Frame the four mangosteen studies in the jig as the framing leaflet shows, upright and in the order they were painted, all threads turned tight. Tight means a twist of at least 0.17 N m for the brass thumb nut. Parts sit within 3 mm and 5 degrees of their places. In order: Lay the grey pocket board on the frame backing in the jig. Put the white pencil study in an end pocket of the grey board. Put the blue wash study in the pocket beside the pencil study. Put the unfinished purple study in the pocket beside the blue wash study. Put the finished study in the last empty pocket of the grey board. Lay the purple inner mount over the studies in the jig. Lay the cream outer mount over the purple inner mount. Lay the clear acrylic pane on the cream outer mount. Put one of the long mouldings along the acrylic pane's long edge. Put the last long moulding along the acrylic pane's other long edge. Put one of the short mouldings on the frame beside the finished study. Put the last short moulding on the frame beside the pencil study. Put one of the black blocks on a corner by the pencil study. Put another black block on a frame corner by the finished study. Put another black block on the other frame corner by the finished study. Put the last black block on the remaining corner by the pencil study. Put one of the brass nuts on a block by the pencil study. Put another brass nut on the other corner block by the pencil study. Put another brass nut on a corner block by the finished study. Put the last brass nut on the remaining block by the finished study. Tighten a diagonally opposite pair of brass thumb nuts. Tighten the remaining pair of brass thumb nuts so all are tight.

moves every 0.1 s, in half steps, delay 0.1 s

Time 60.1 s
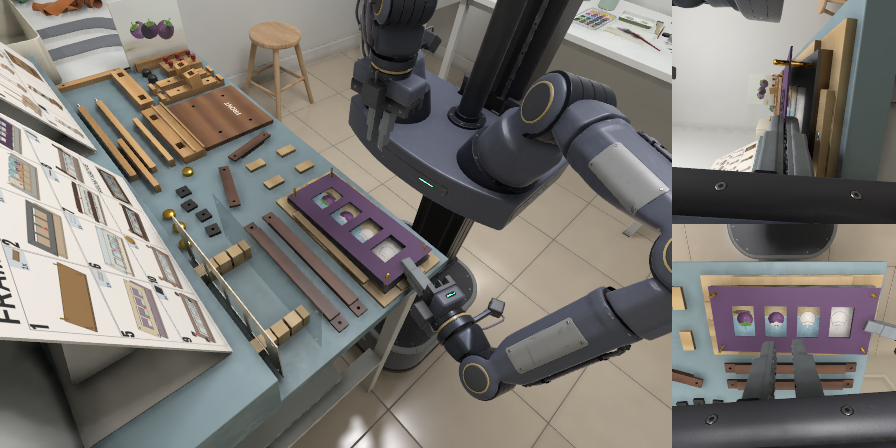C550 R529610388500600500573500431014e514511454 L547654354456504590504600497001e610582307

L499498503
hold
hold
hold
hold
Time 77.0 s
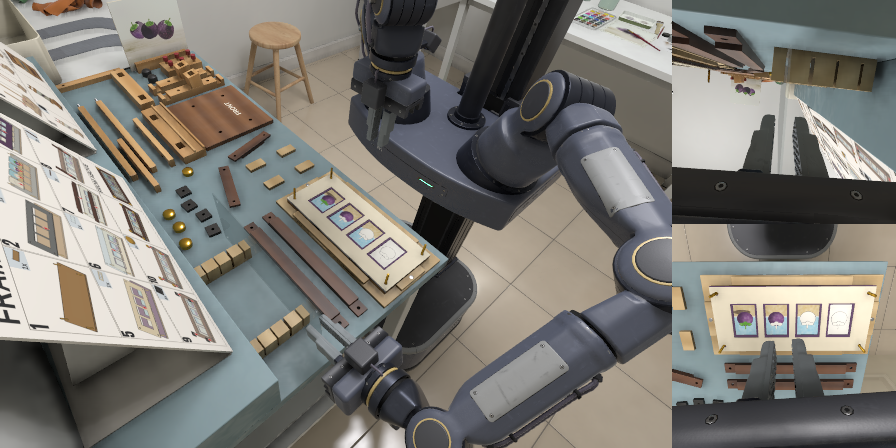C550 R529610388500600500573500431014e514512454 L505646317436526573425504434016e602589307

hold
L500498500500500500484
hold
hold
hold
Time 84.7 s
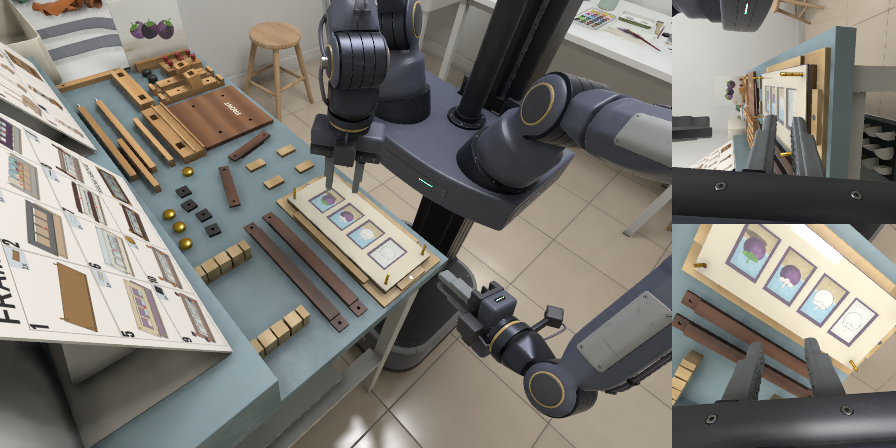C550 R513627371500600500600500492036e500523434 L562644340459535584515594469013e619557315

R469530470500464500500 L520468490466502483500
R470530471500464500500 L521468492467502485500
R470530471498464501500 L522470491467502485500
R470530471498464501500 L522468491467502485500
R469530472500464500500 L522466491467502485500
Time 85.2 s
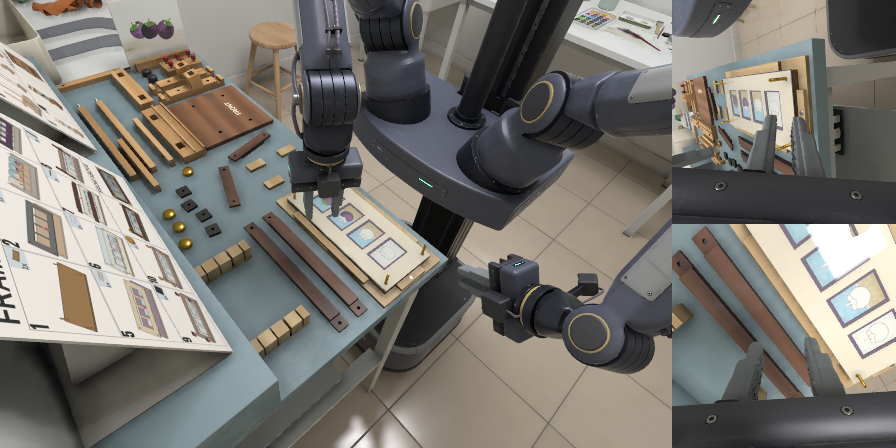C550 R505636362500600500596500526036e493533426 L568636337467565569527576441013e619535330

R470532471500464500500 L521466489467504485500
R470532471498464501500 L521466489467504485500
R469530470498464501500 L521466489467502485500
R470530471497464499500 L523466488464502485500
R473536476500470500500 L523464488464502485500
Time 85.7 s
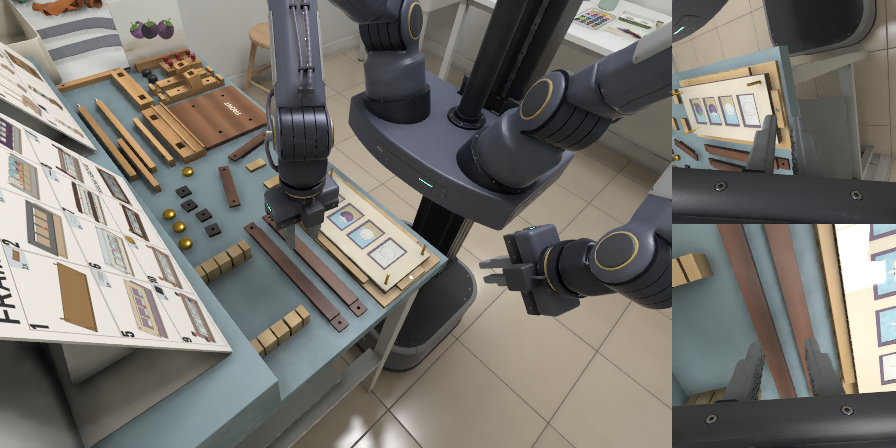C550 R496645354500600500582500558036e487544419 L574627333479587544534549420013e621519349

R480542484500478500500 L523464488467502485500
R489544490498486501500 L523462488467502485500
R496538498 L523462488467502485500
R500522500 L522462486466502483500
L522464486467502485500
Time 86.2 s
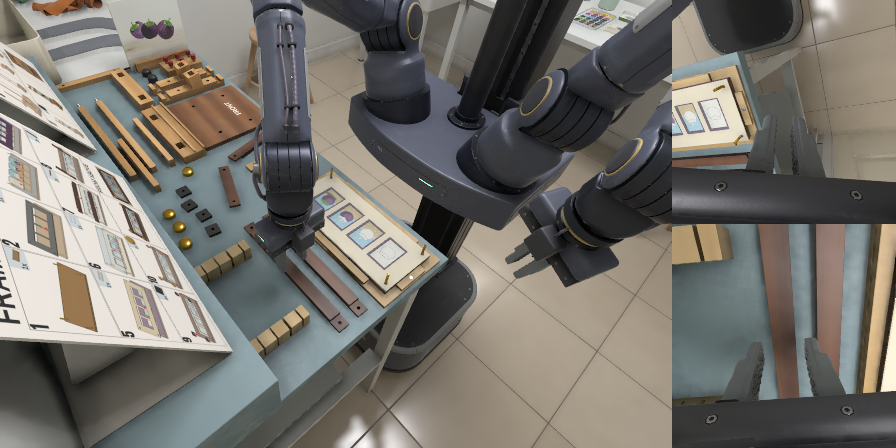C550 R493655351500600500575500566036e485551415 L580617329493599515537517409013e625512367

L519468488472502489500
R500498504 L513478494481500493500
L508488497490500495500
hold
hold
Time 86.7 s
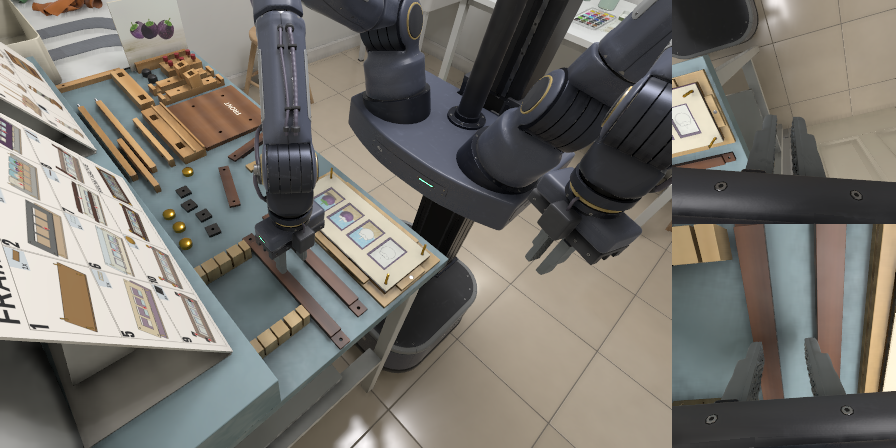C550 R493655351500600500575500566036e485551415 L583613326500600500537500407013e628511375

hold
hold
R501498490
R502498477
R504500469
R504498465
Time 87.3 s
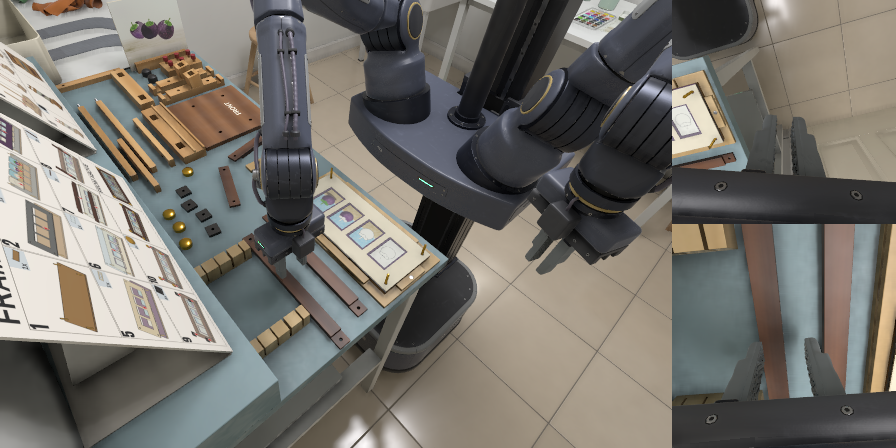C550 R494655347500600500575500566036e486553412 L583613326500600500537500407013e628511375

R502498477
hold
hold
R499514503 L499498503
R498530501
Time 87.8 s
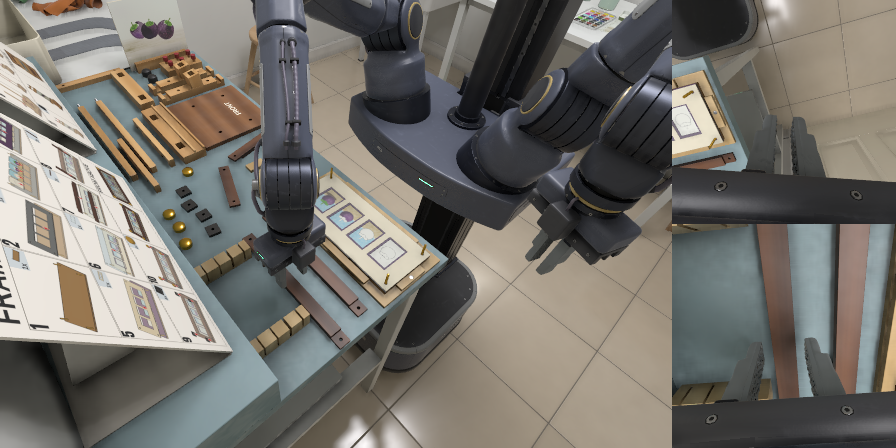C550 R494656344500600500575500566036e487556410 L583613326500600500537500407013e628511375

R498536501
R499530503
R501518502
hold
hold
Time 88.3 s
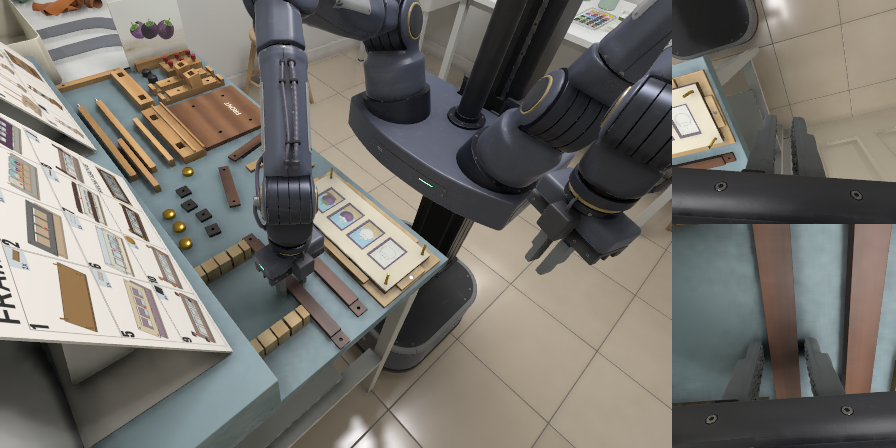C550 R494663343500600500575500566036e487559408 L583613326500600500537500407013e628511375

R499498503500500500477
hold
hold
hold
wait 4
R502488503
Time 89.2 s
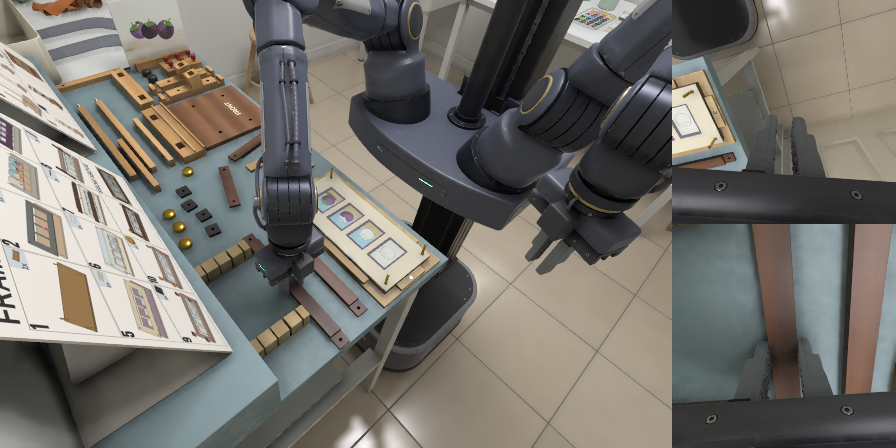C550 R494663343500600500575500566023e487559408 L583613326500600500537500407013e628511375

R502472503e495490510
R501450502
R500434504
R511436517
R525448532
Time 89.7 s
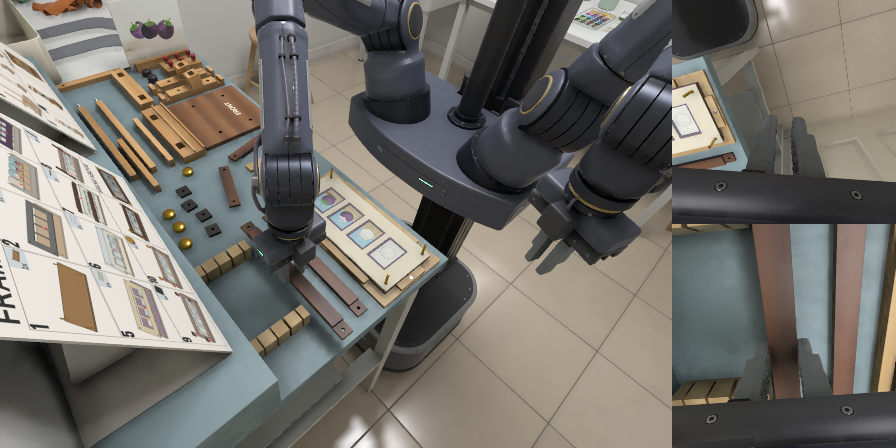C550 R495650345500600500575500566023e487552412 L583613326500600500537500407013e628511375

R540468553
R555486569
R560496578
R562500579
R555506572
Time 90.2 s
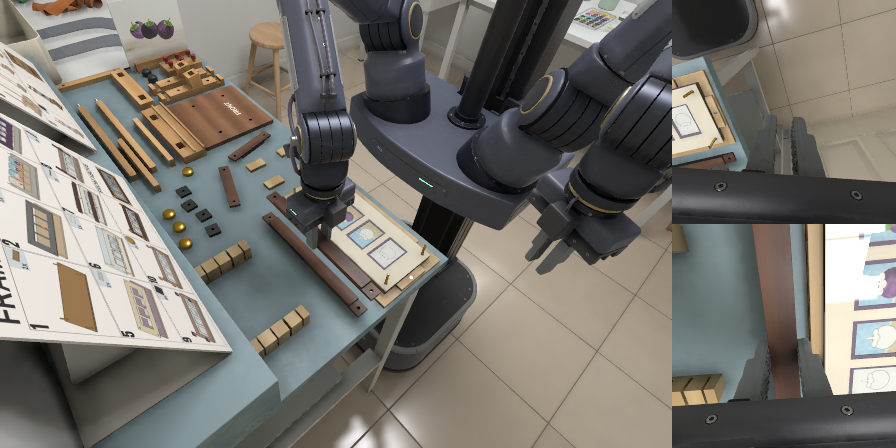C550 R509646362499600499575501566023e490539421 L583613326500600500537500407013e628511375

R543510558
R526506533
hold
hold
hold
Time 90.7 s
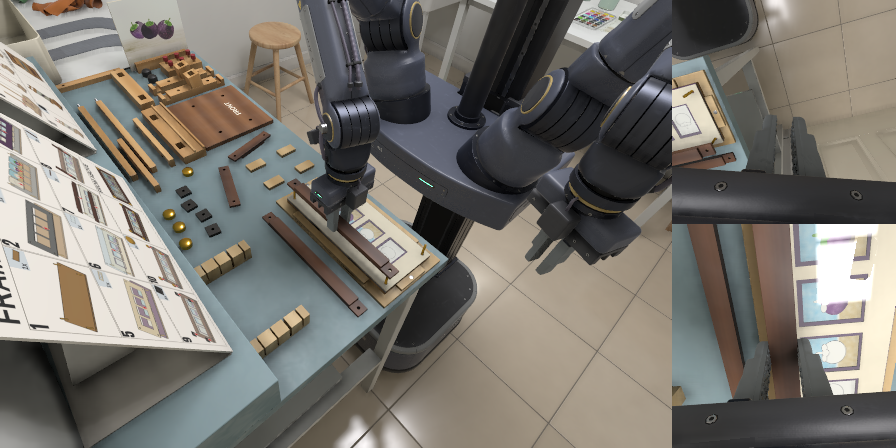C550 R515648370500600500575500566023e492536423 L583613326500600500537500407013e628511375

R499502503
R498506501500498500500
R498506501
R499508503
R499512503
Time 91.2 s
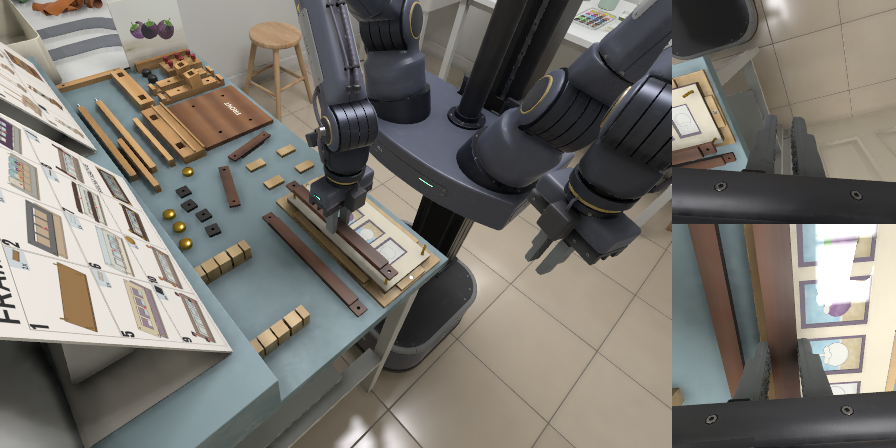C550 R514649370500600500574500567023e492537422 L583613326500600500537500407013e628511375

R501518502
R500522500
R500522500
R498520501
R499516503
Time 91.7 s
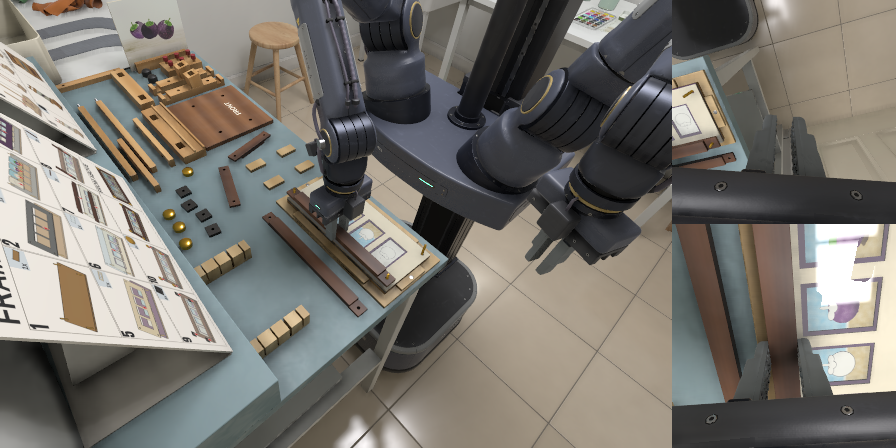C550 R514655370500600500575500567023e492540419 L583613326500600500537500407013e628511375

R501508502
R501502502
hold
hold
R499500503500500500510
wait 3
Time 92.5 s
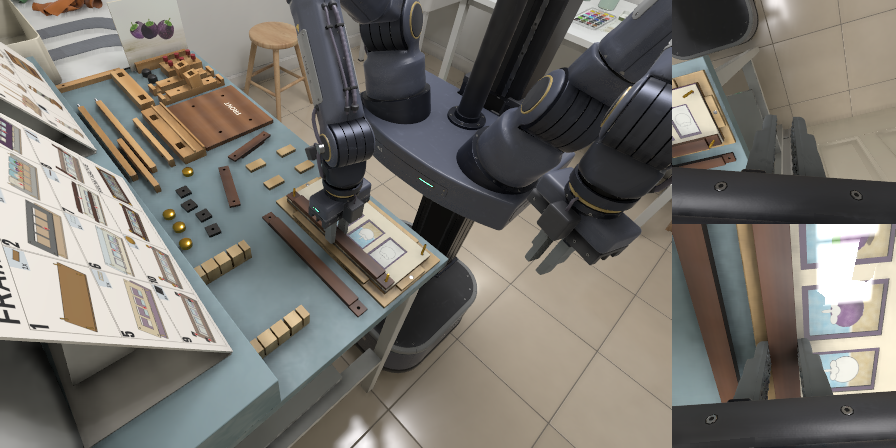C550 R514656370500600500575500567033e492540418 L583613326500600500537500407013e628511375

hold
R501498502
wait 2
R501484502e494496509
R500470500
R492458495
R482454486500500500503
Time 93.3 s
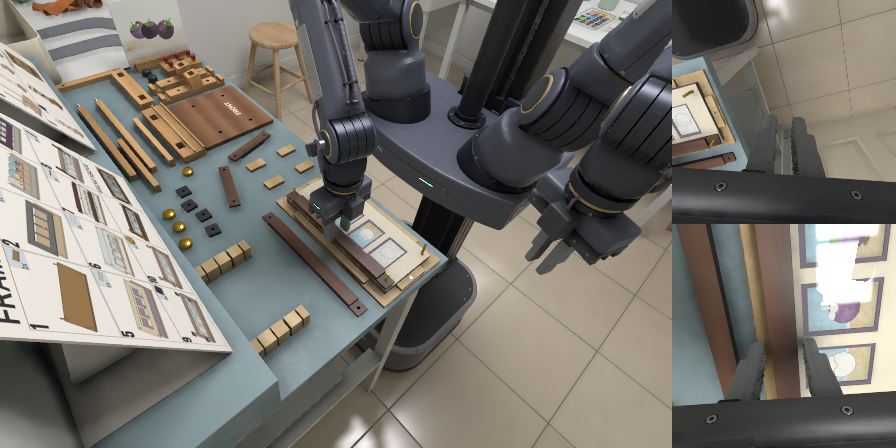C550 R514652369500600500574500567033e491538421 L583613326500600500537500407013e628511375

R462470470
R448494455
R451516460
R466530472
R482532486
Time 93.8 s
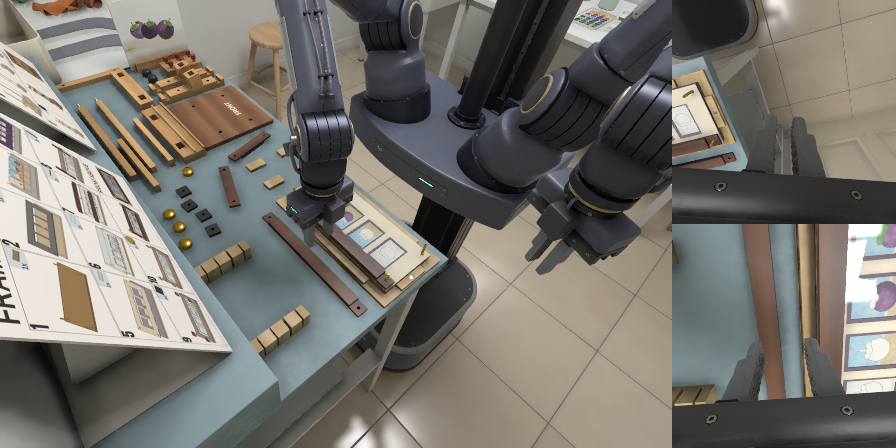C550 R503650360500600501575500567036e487544419 L582613326500600500537500407013e628511375

R495530496
R501518502
hold
R499498503
R499498503
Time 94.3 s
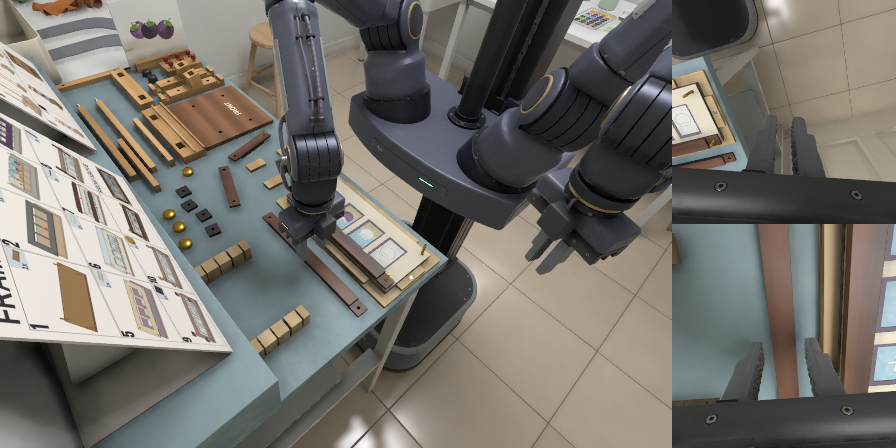C550 R502655359500600500575500567036e487546417 L583613326500600500537500407013e628511375

R499502503
R501514502
R501528502
R501534502
R500530500
R500516500
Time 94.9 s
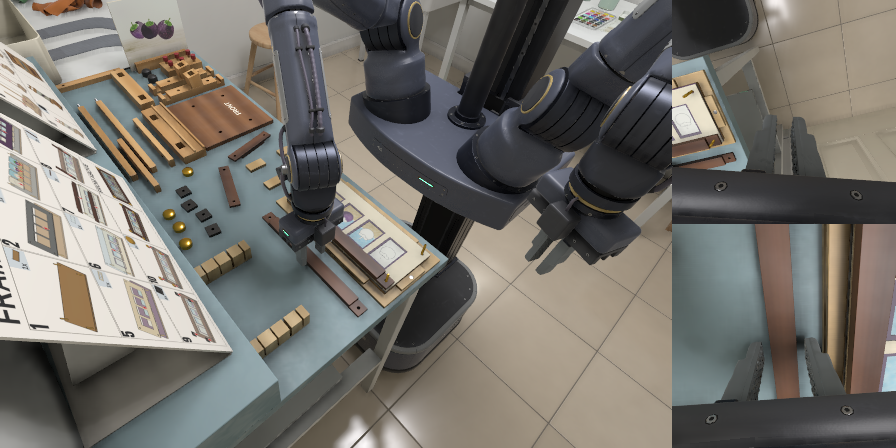C550 R502661359500600500575500567036e487550414 L583613326500600500537500407013e628511375

R501504502
hold
R499500503498500501477
hold
R501498502
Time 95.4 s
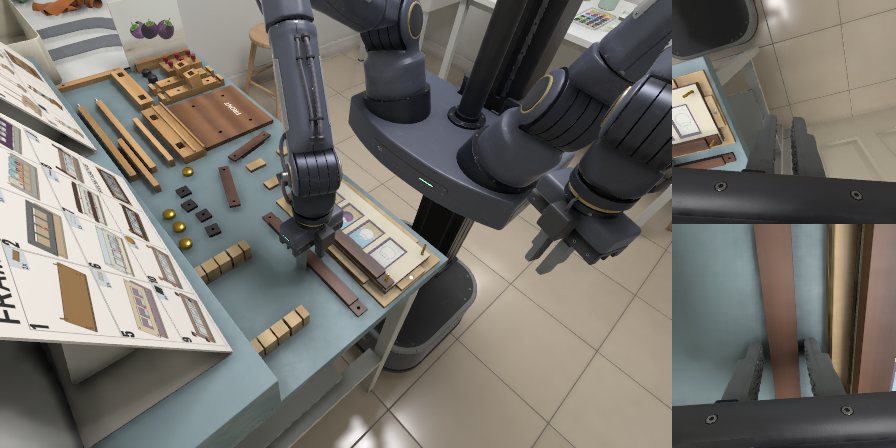C550 R502663359499600500574501567036e487550414 L583613326500600500537500407013e628511375

hold
hold
hold
hold
hold
R501488502
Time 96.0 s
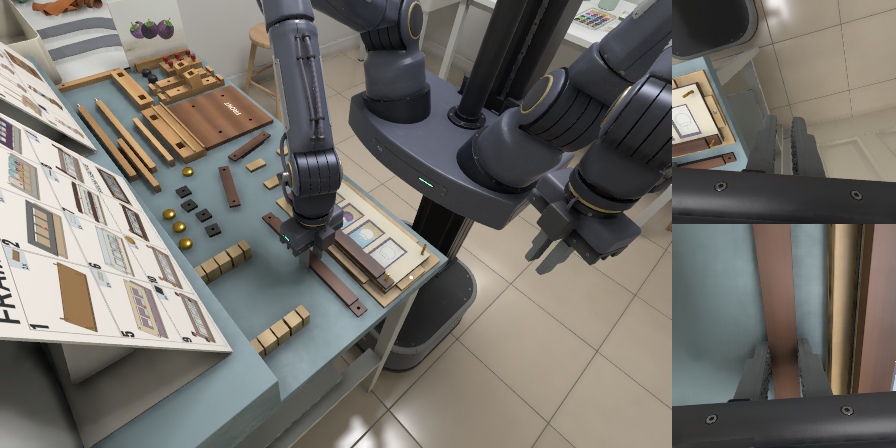C550 R502663358499600500575501567023e487550414 L583613326500600500537500407013e628511375

R499474503
R500452504
R503436505
R513436513
R528448525e505468530
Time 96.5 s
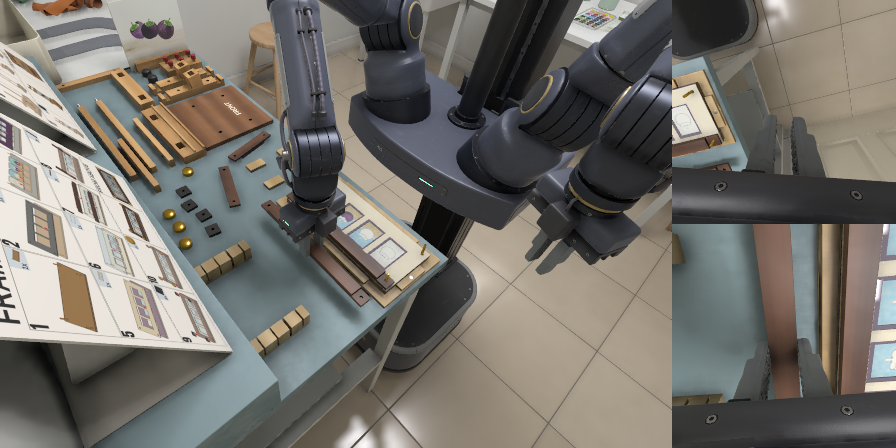C550 R503650360499600500575501567023e488543419 L583613326500600500537500407013e628511375

R545466542e510468527
R561486556e519466519
R571496564e526464515
R574500569
R577500570
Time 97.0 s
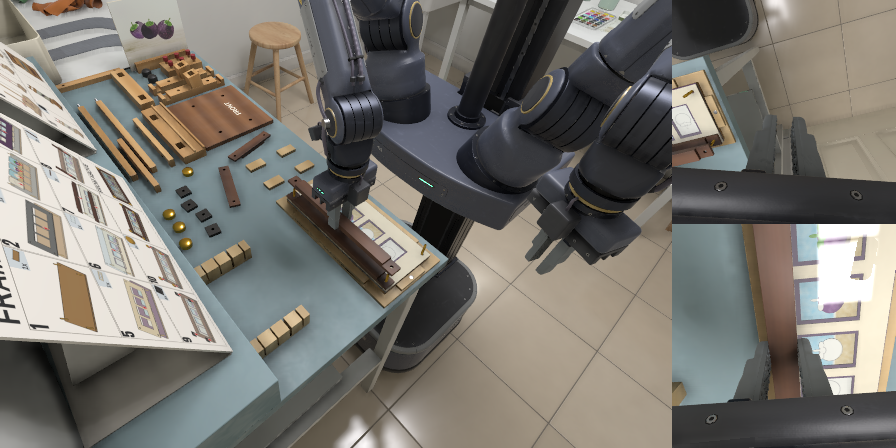C550 R519646374499600499575501567023e494533425 L583613326500600500537500407013e628511375

R573500568
R563506560501500497500
R550510546
R530508529
hold
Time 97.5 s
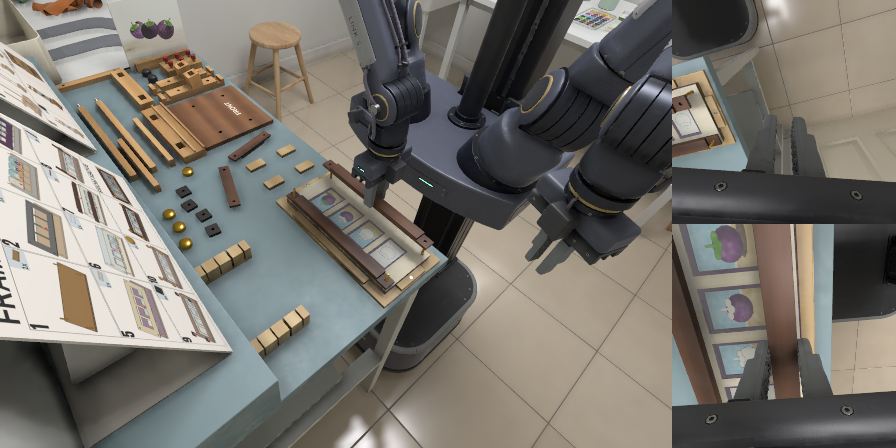C550 R534648387500600499575500567023e502528424 L583613326500600500537500407013e628511375

hold
hold
R500502500
R502504499
R500506500
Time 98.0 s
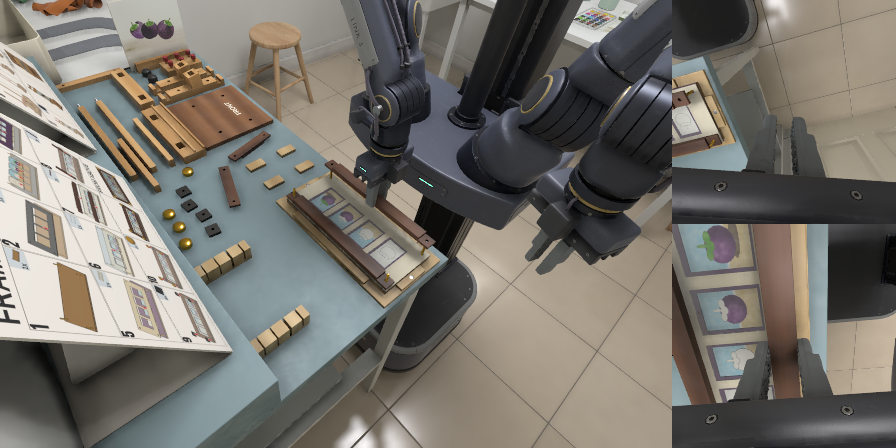C550 R534648387500600500575500567023e502528423 L583613326500600500537500407013e628511375

R498508501
R501512502
R502516503
R502520503501500502500
R502524503
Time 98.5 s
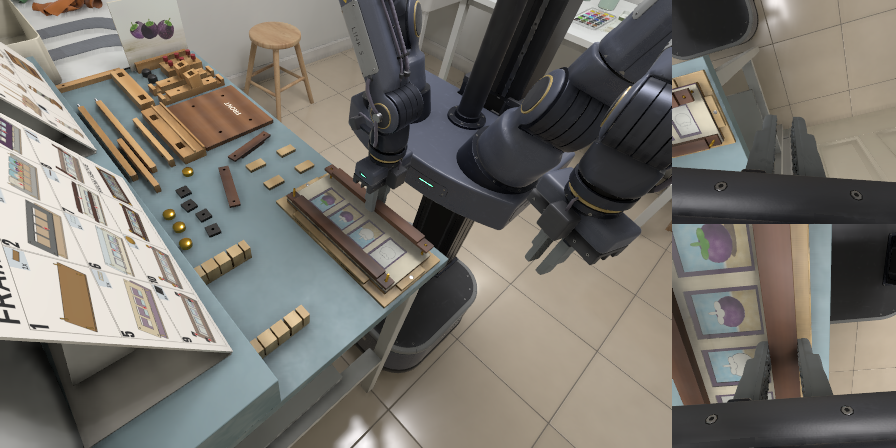C550 R535653387500600500574500567023e503530420 L583613326500600500537500407013e628511375

R501522502
R499516503
R499508503
hold
hold
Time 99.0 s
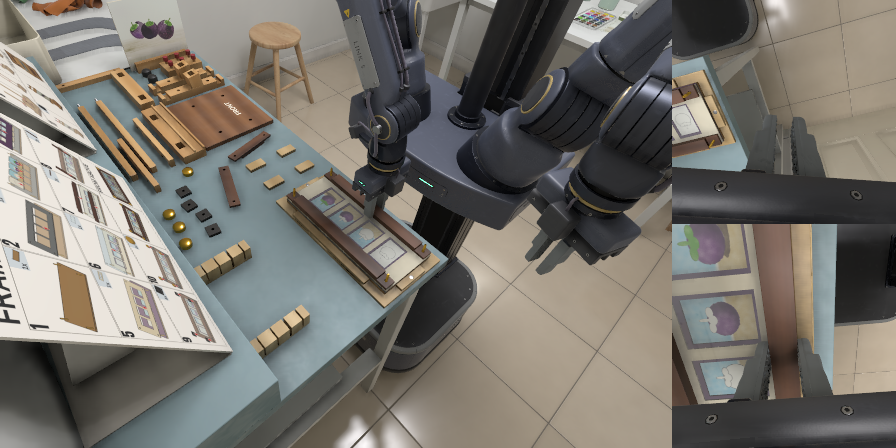C550 R534656387500600500575500567023e504532417 L583613326500600500537500407013e628511375

R501500502500500500510
hold
hold
hold
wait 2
R499480503
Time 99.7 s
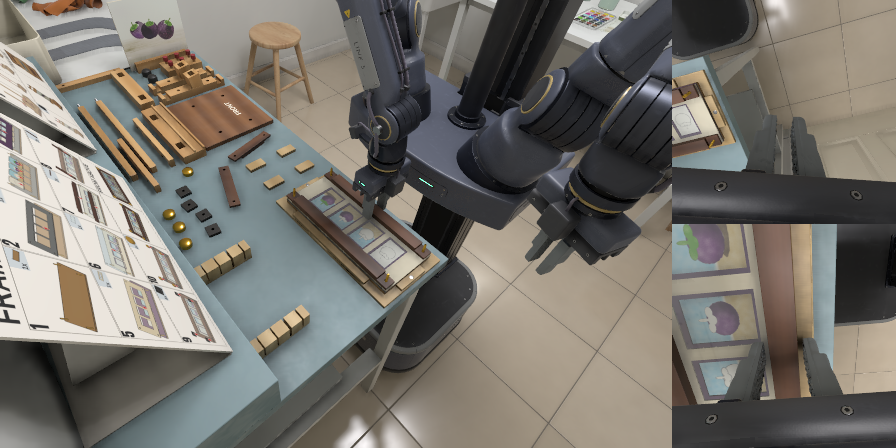C550 R535657387500600500575500567033e504532417 L583613326500600500537500407013e628511375

R498460504
R485452514500508500500
R469456526500516500503
R447474540500526500500
R433492551500534500500
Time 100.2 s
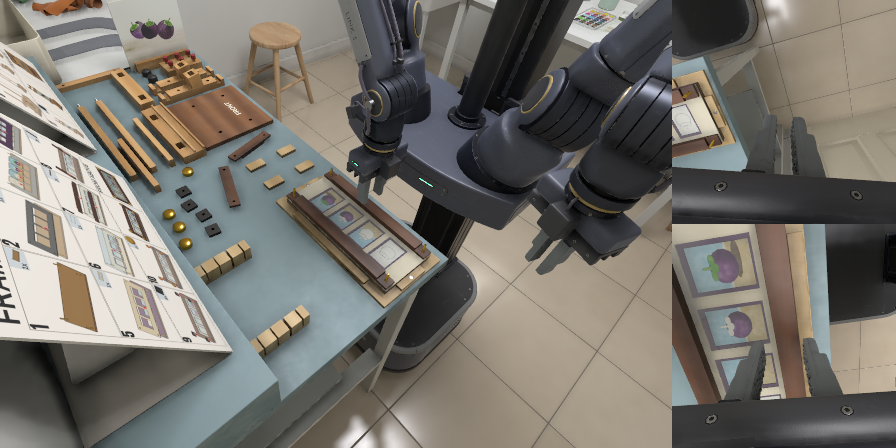C550 R528647392500600500582500558033e500526430 L583613326500600500537500407013e628511375

R426500558500540500500
R426500558500540500500
R427500557500538500500
R426500558500538500500
R426500556500538500500
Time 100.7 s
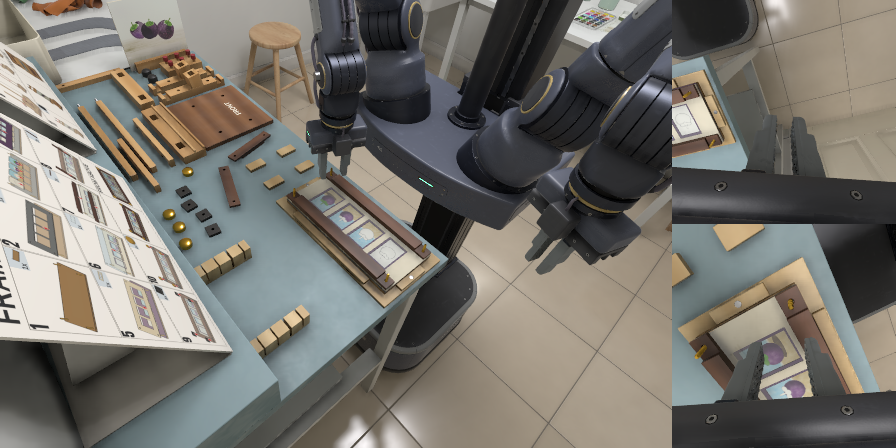C550 R508647407500600500597500525036e495522447 L583613326500600500537500407013e628511375

R426500556501538502500
R426500556501538502500
R426500556500538500500
R426500556500538500500
R426500558501538502500
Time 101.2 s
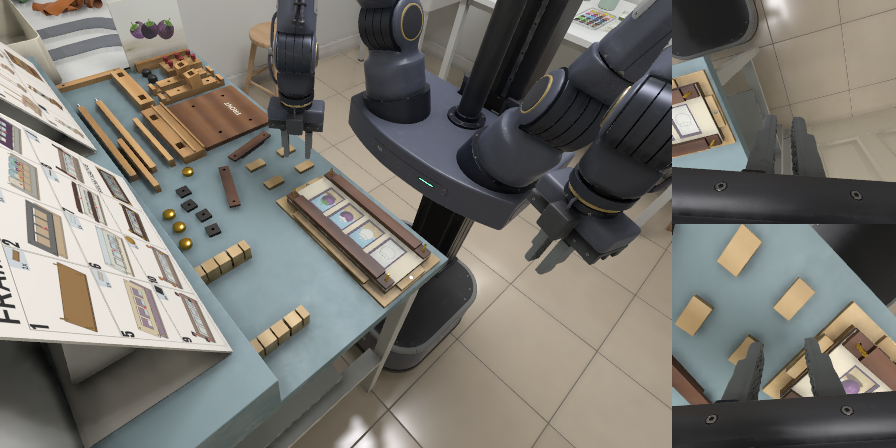C550 R487647422501600500599499489036e492521461 L582613327500600500537500407013e628511375

R427500557501538502500
R428500555500538500500
R426500556498540501500
R430502553501536502500
R440510547501530502500
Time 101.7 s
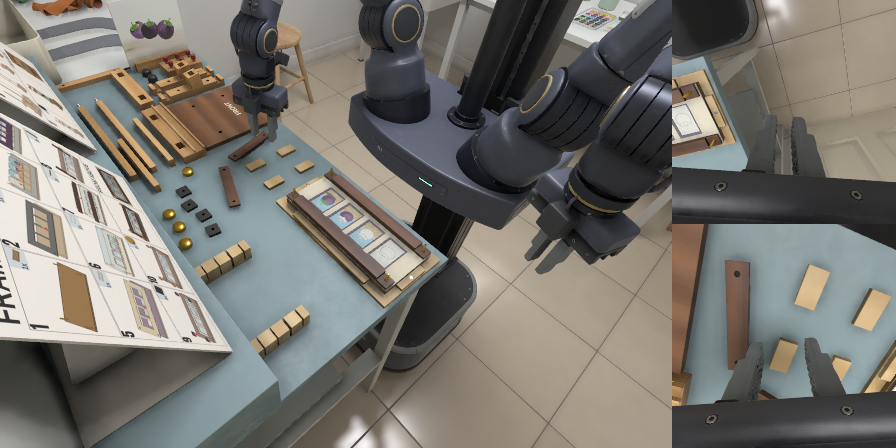C550 R467648437500600500589500454036e491522470 L582613327500600500537500407013e628511375

R452522537500526500500
R473532521500516500500
R491534508e472522494
R499522503
hold
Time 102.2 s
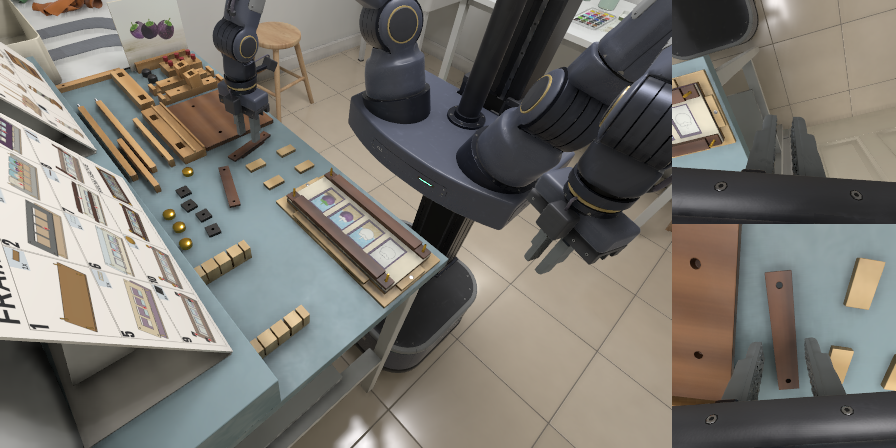C550 R460655442501600500583499444036e484527471 L582613327500600500537500407013e628511375

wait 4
R502498499
hold
hold
hold
R503516501
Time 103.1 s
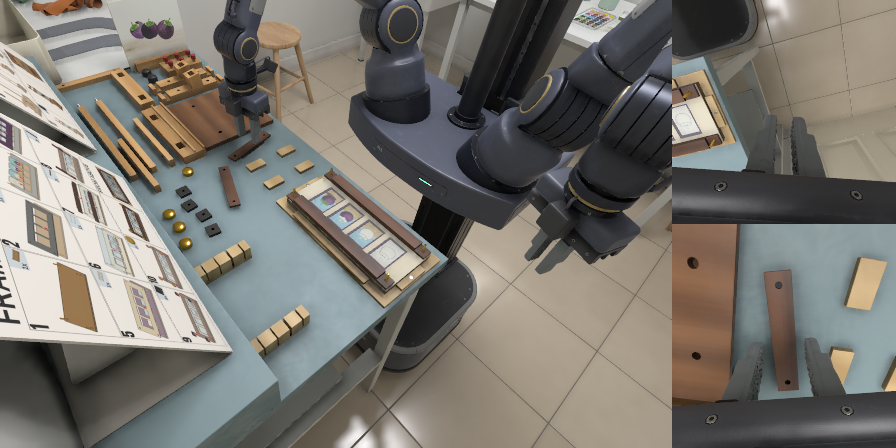C550 R460655442500600500583500444036e484527470 L582613327500600500537500407013e628511375

R503532501
R500536500
R501530502
R501516502
R501504502
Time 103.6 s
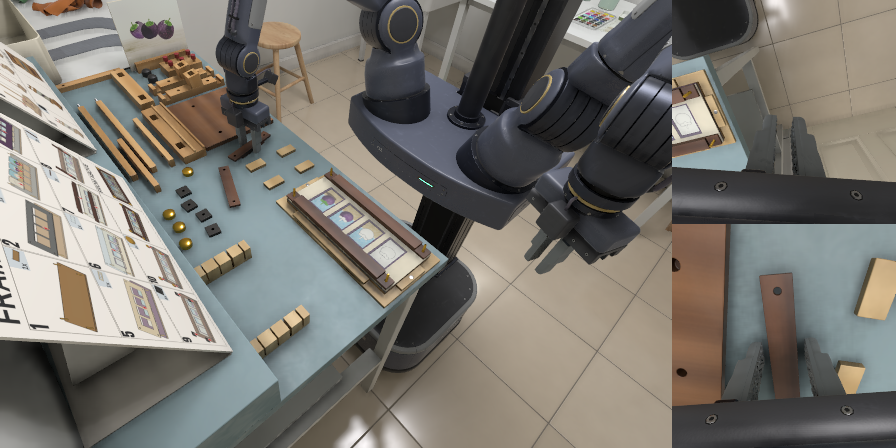C550 R461663442500600500583500444036e479532466 L582613327500600500537500407013e628511375

hold
R503498501500500500477
hold
hold
hold
hold
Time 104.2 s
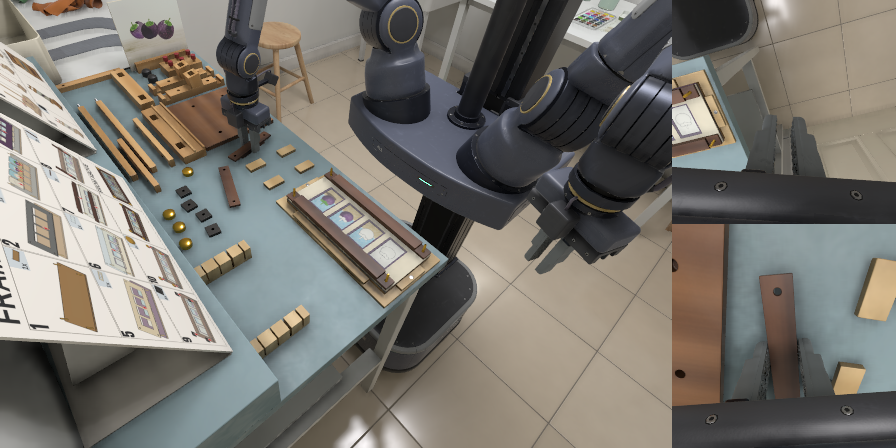C550 R461663442500600500583500444023e479532466 L582613327500600500537500407013e628511375

hold
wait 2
R501490502
R501476502
R501454502
R503438498
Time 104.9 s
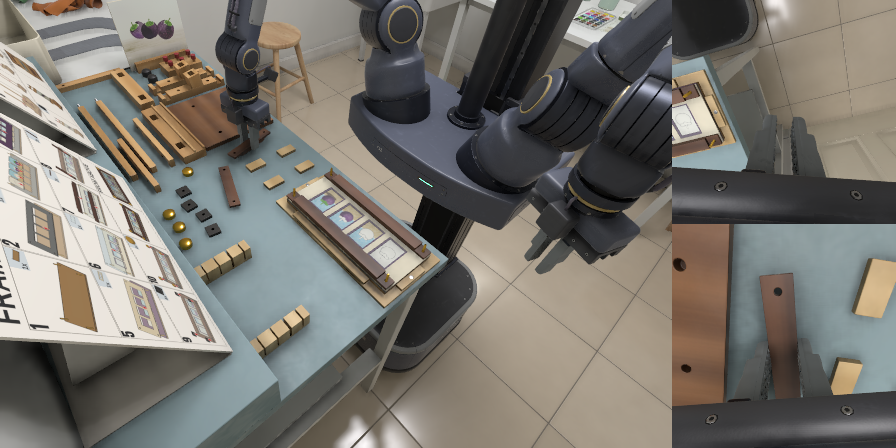C550 R460658442500600500583500444023e482529469 L582613327500600500537500407013e628511375

R512436490500502500500
R525446480500506500500
R543468463500508500500
R560486448500510500500
R571498439500512500500
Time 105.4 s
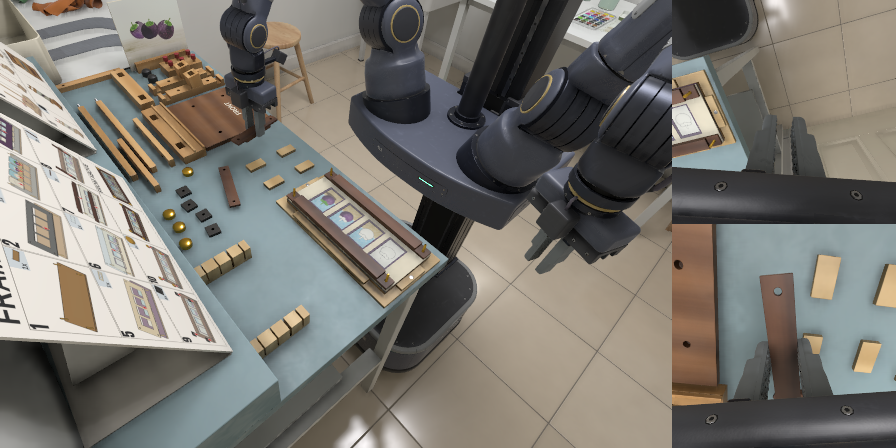C550 R469646434500600500579500439023e492521469 L582613327500600500537500407013e628511375

R574502437500514500500
R576502433500514500500
R574502437499514498500
R574502437497514499500
R571502439498512501500
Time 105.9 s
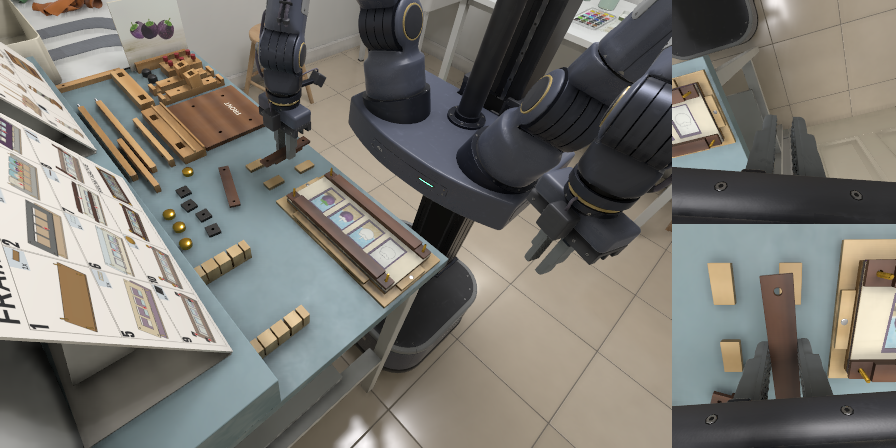C550 R489647416500600500571500429023e496520453 L582613327500600500537500407013e628511375

R557502452500510500500
R539502468499508498500
R519500486
R507498496
hold
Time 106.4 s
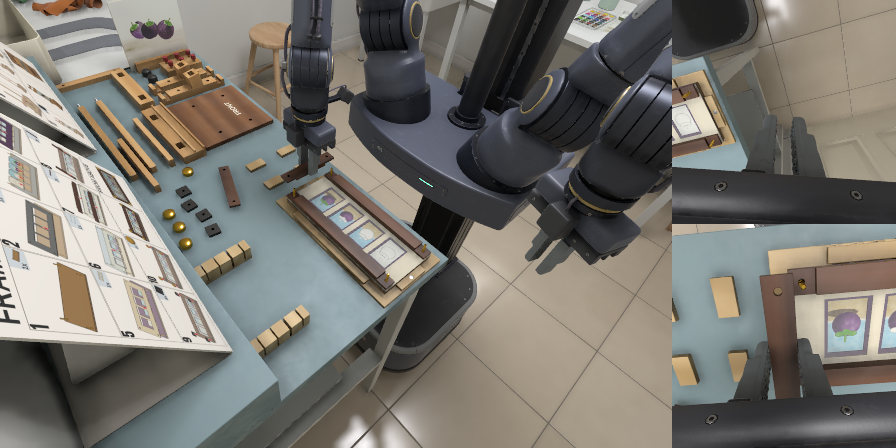C550 R498647408500600500567500425023e499520445 L582613327500600500537500407013e628511375

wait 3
R503502498
R506504494
R511508488
R515510486
R513508487
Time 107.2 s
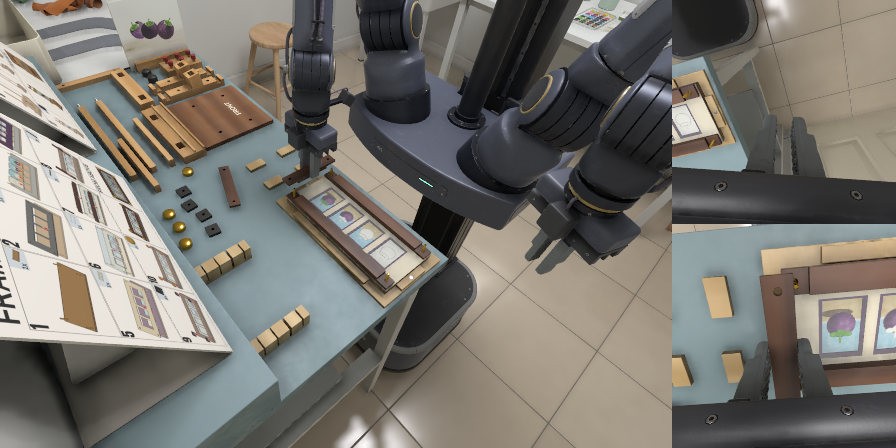C550 R500649406500600500567500425023e500521441 L582613326500600500537500407013e628511375

R509506492
R505504497
R501506502
R499508503
R499512503
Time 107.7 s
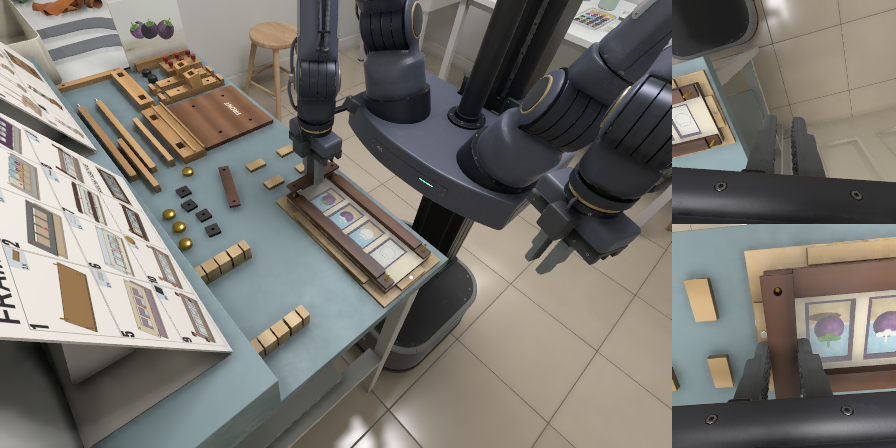C550 R501651404500600500567500425023e500522438 L583613326500600500537500407013e628511375

R501518502
R501520502
R499518503
R499512503
R501506502
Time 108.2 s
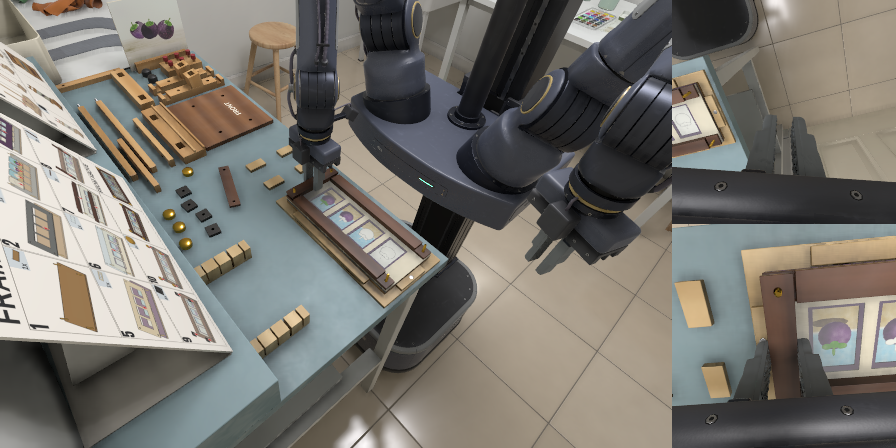C550 R501656404500600499567500426023e499525433 L583613326500600500537500407013e628511375

hold
hold
R499500503500500500510
hold
hold
hold
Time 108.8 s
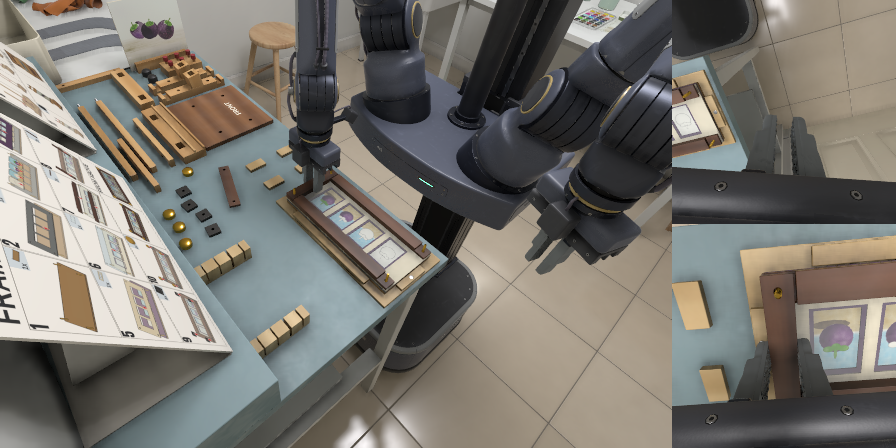C550 R501656404500600500567500425032e499525433 L583613326500600500537500407013e628511375

hold
hold
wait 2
R501478502e496490524
R498458501500498500503e498480546
R489454502500492500500e496480554
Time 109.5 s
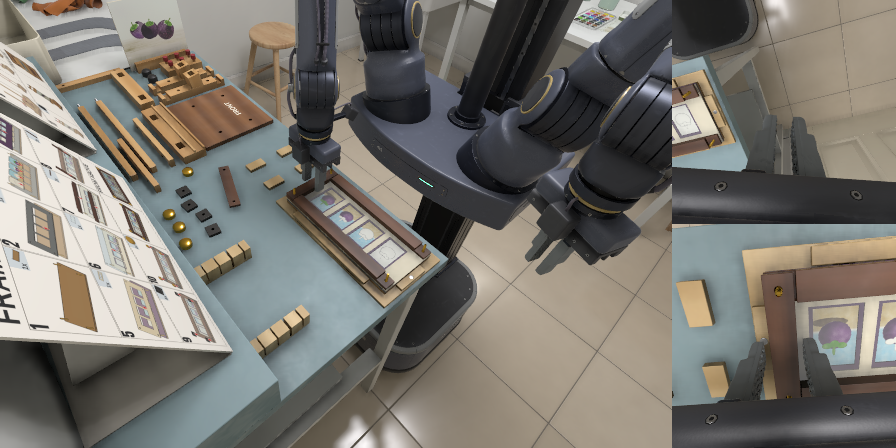C550 R501652404500600500567500426033e499523438 L582613326500600500537500407013e628511375

R478458502500482500500
R462476503500472500500
R453494504500466500500
R450500503500462500500
R448500504500460500500
